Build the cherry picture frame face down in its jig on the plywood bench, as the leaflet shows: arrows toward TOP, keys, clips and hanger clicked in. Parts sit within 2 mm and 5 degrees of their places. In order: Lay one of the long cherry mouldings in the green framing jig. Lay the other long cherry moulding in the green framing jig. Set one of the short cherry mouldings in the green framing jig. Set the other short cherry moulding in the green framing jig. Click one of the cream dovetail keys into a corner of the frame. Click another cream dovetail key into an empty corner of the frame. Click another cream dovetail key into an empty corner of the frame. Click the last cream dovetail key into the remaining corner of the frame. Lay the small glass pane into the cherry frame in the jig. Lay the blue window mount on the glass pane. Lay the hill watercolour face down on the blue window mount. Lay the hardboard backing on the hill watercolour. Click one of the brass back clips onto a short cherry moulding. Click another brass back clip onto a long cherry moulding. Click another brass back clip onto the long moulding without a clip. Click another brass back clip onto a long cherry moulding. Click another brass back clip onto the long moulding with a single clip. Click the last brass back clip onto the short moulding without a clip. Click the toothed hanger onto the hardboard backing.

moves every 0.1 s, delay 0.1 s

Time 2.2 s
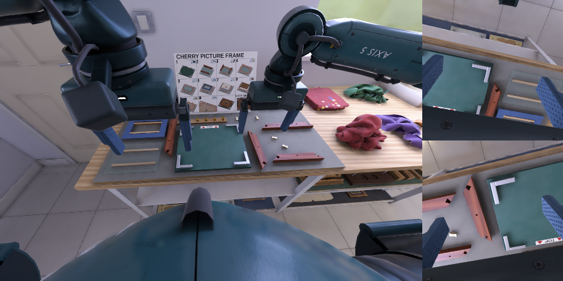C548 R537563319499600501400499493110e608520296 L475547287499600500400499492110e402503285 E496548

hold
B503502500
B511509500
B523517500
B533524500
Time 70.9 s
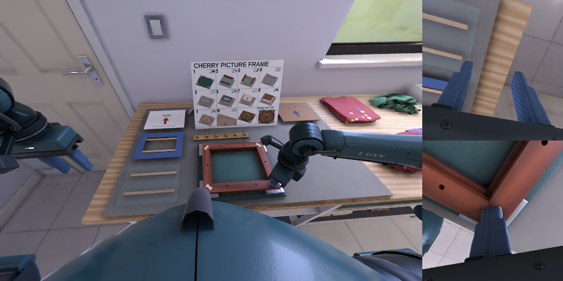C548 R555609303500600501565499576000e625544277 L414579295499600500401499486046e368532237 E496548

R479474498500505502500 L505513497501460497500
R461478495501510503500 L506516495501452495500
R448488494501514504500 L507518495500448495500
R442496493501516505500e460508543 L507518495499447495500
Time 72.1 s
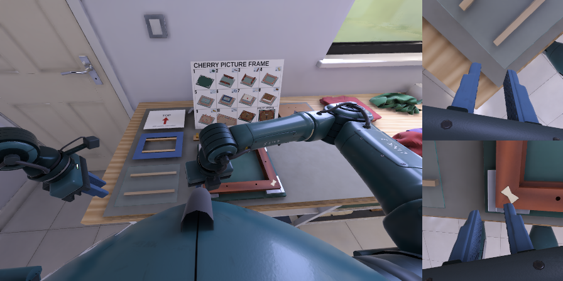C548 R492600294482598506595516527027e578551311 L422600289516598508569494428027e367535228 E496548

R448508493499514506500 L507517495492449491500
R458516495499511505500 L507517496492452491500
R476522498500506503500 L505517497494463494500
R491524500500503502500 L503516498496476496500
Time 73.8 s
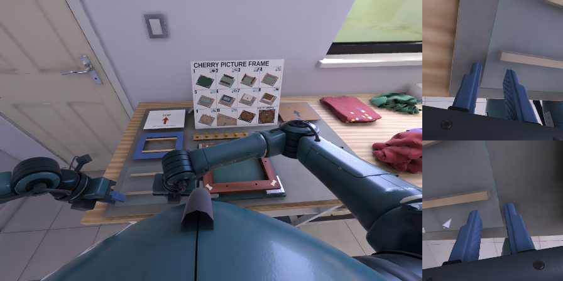C548 R470613292475596508597525507027e556563309 L427614287523597512597476507027e367537229 E496548

R494500499 L506500500
R494499499 L506500500
R494499499 L507499500
R494496499 L507497500
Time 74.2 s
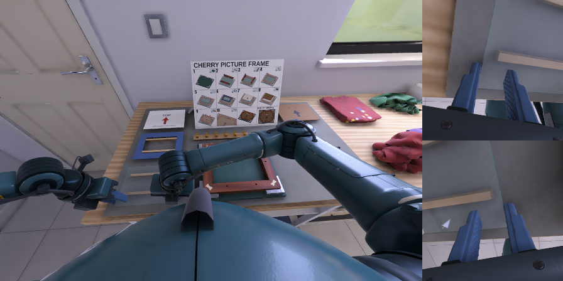C548 R469614292476597508597523507028e554563309 L428615288521597512597478508028e367537230 E496548

R494493499 L507493500
R494488499 L506488500
R494485499 L506486500
R494488499 L506490500
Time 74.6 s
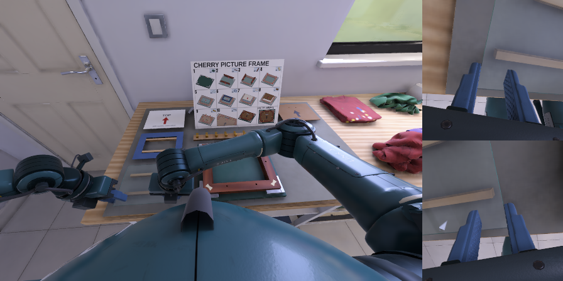C548 R469612291477597508597522507028e554562309 L428612288520597512597479508029e367537230 E496548

R494494499
hold
hold
R497486500 L509487500
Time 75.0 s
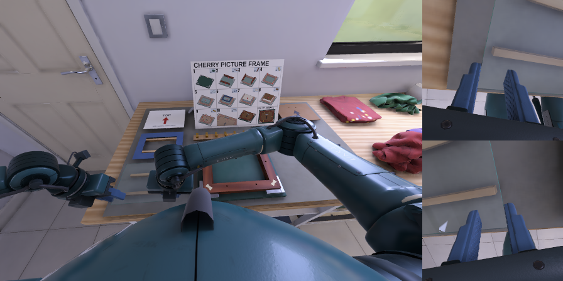C548 R469609292477597508597522507028e553560310 L428610288520597512597479508029e367536229 E496548

R501476501 L514476502
R513478503 L526478504
R524486506 L537487507500501498500
R531492508499499503500 L544494508499501498500
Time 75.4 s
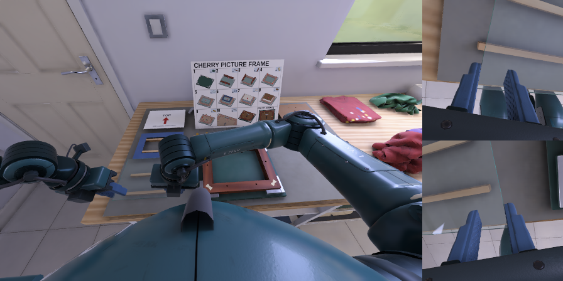C548 R475602293477597508597522507029e557557311 L433603289520597512597479508029e367536232 E496548

R532496508 L546497509
R533497507 L546498508e514504552
R532497507499500503500 L546499508500501497500
R533498508 L547499508
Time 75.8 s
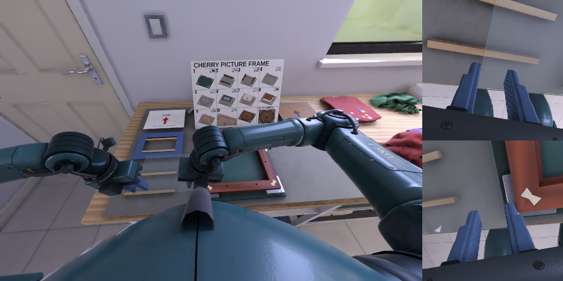C548 R491601297477597507597522507029e574556310 L449602293519598511598480508029e371539252 E496548

R533498508499499503500 L547499508499501497500
R532498507 L546498508
R532498507e540493481 L546498508
R532498507e539490479 L546498508
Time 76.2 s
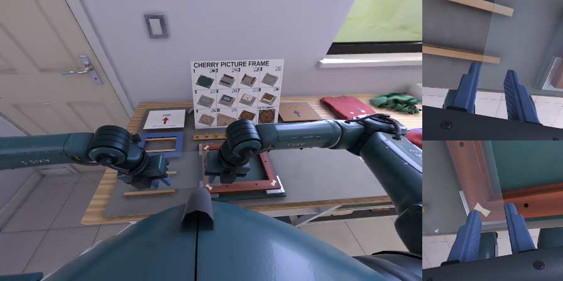C548 R507601300478597506597522506029e593554304 L466602297519598509598480509029e381541272 E496548

R532497508499499503500 L547498509500501497500
R532497508 L547498509e537503534
R532498508 L546499509500501496500e537502529
R532498507500500503500 L546498508500501496500
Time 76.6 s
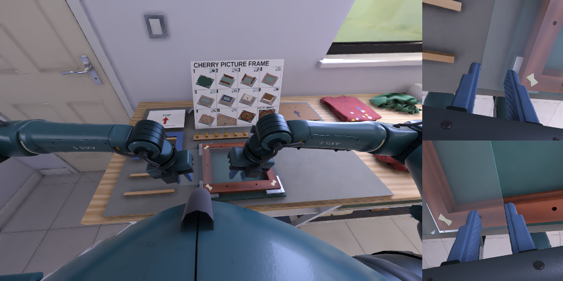C548 R524601304478597505597522506029e609550294 L482602300519598509598480509029e395543288 E496548

R532498507 L547498508
R531498507500499503500 L546498508500501497500
R530499507499499503500 L544498508
R522501506498499503500 L537501507498500497500
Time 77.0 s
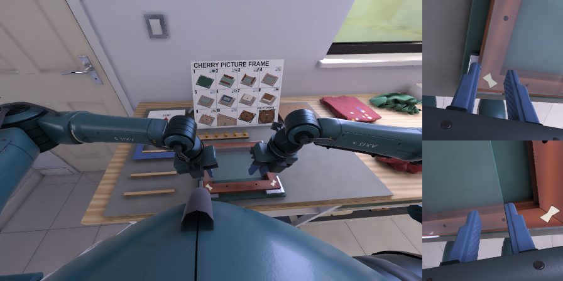C548 R540601308478597505597522506029e622546281 L498602304520598508598480509029e411544298 E496548

R513503504497499503500 L528503505497500497500
R503502501 L517502502
L511500501500501496500
L508499500
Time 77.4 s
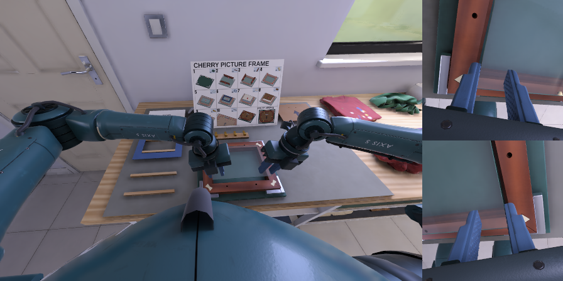C548 R548602310478598501597522506029e626544274 L506604306520598505597480510029e420546301 E496548

hold
hold
R493500500502499503500 L507499500502500498500
R493501500503499503500 L508500500504500498500
R493501499503499503500 L508501500
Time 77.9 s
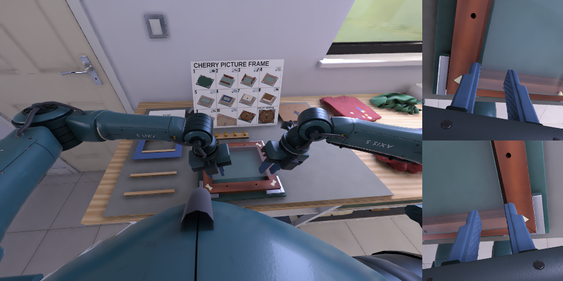C548 R548603310478598502597522506029e627544274 L506604306520598505597479510029e420546301 E496548

R492501499 L507501500
R492503499 L507503500501500497500
R492504499 L507504500
R492505499 L507504500
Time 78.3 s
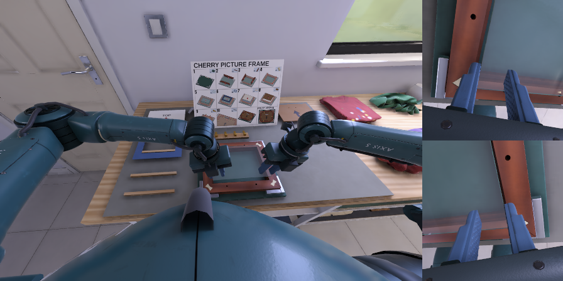C548 R548604310479598505598521506029e627545273 L506605306520598508597479510029e421547301 E496548

R492505499 L507504501
R492503500 L507503501
R492501501 L507501502
hold
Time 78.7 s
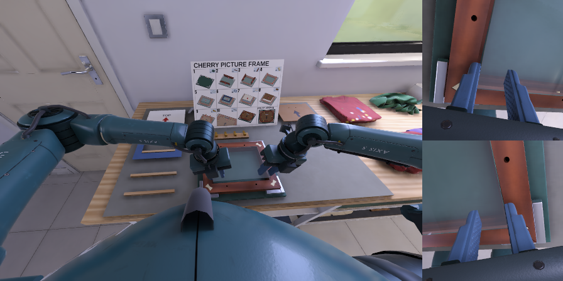C548 R548606310478598505598521507029e627546273 L506608306520598508597479510029e421548301 E496548

hold
hold
R492491498 L507491500
R492485498 L507485500e501491502
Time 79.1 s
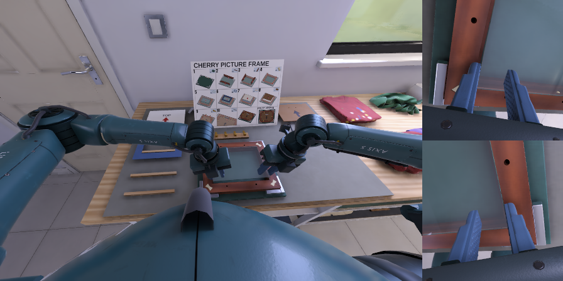C548 R548606311478598505598521506029e627546274 L506608307520598508597479510029e421548301 E496548

R491488497498499503500 L506488498499501497500
R491496495496499503500 L505495497497501497500
R491500496 L506500498497501497500
R492502498 L507502499
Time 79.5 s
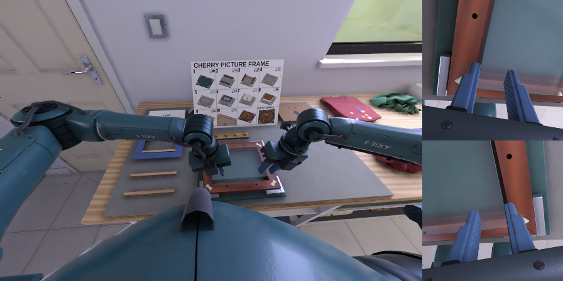C548 R548603310479598502598521506029e626545274 L505604306520598505597479510029e420546301 E496548

R492503498 L507503500
R492504499 L507504500
R492505499 L507504501
R493505499 L507504501
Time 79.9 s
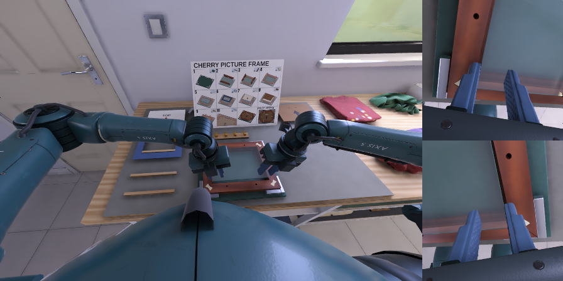C548 R548606310479598501598521506029e626546275 L505607306520598504597480510029e420547301 E496548

R493503500 L507503501
R492501501 L507501502
hold
hold
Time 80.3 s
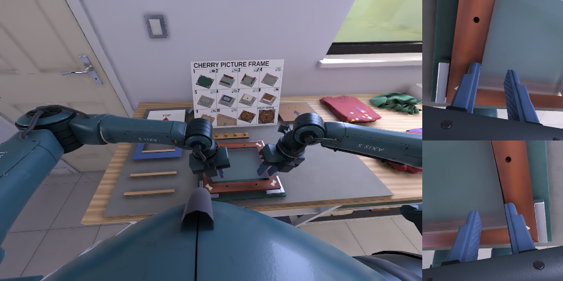C548 R547607310479598501598521506029e626546275 L505608306520598504597479510029e420548301 E496548

hold
R493491499 L507491500
R492485499499500503500 L507484500
R492488498498500503500 L507487499499501497500
R492495497497499503500 L507495498498501497500
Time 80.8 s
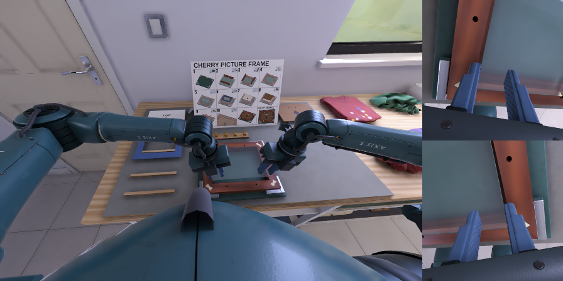C548 R547604310479598501598521505029e626546275 L505605306520598504597480510029e420547301 E496548

R492500497 L507500498
R492502498 L507501499
R493503498 L507502500
R493504499 L507504500
